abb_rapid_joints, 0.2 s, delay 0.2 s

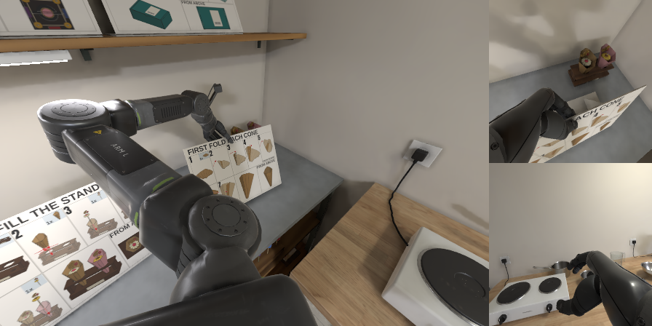R joints 85 108 -78 123 140 -25 1, 380 -337 396, 35 74 -58, 90 -10 42, 63, tips 15 8 125, 24 85 125, 6 85 125, -10 41 66, -22 39 60. L joints 72 137 -84 94 103 -52 83, 117 736 268, 66 -21 -72, 24 -85 47, 0, tips 15 -40 124, 21 -52 126, 4 -52 124, -13 -50 122, -28 -48 109. Torso joints 381. Base. Head 75 36. Camera 9 86 638, 20 78 -59, 97 -25 0
T_ROB_R: MoveAbsJ [85.1,107.9,-77.7,122.7,139.8,-25.0,0.7], vmax, fine, tool0;
T_ROB_R: g_MoveTo 62.5;
T_ROB_R: Set_thumb [15.3,7.7,124.7];
T_ROB_R: Set_index [23.6,85.2,125.3];
T_ROB_R: Set_middle [6.3,85.2,125.3];
T_ROB_R: Set_ring [-9.9,40.6,66.0];
T_ROB_R: Set_little [-21.7,38.8,59.6];
T_ROB_L: MoveAbsJ [72.2,136.7,-83.7,94.4,102.6,-52.0,83.1], vmax, fine, tool0;
T_ROB_L: g_MoveTo 0.0;
T_ROB_L: Set_thumb [14.9,-39.6,124.2];
T_ROB_L: Set_index [21.0,-51.6,126.0];
T_ROB_L: Set_middle [3.7,-51.6,124.5];
T_ROB_L: Set_ring [-12.8,-50.0,121.5];
T_ROB_L: Set_little [-27.6,-48.5,109.2];
Set_torso [380.5];
Set_base [0.0,0.0,0.0];
Set_head [75.4,36.3];

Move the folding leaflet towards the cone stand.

T_ROB_R: MoveAbsJ [85.0,107.8,-77.6,122.6,139.7,-25.0,0.8], vmax, fine, tool0;
T_ROB_R: g_MoveTo 62.4;
T_ROB_R: Set_thumb [15.6,7.4,124.7];
T_ROB_R: Set_index [23.6,85.4,125.0];
T_ROB_R: Set_middle [6.4,85.5,125.3];
T_ROB_R: Set_ring [-10.0,40.7,66.0];
T_ROB_R: Set_little [-21.3,39.1,59.2];
T_ROB_L: MoveAbsJ [74.8,138.5,-86.3,93.1,103.4,-52.3,78.9], vmax, fine, tool0;
T_ROB_L: Set_thumb [20.0,-76.8,102.7];
T_ROB_L: Set_index [18.3,-27.5,113.9];
T_ROB_L: Set_middle [4.2,-46.6,122.3];
T_ROB_L: Set_ring [-11.1,-45.1,118.5];
T_ROB_L: Set_little [-26.7,-47.6,108.3];
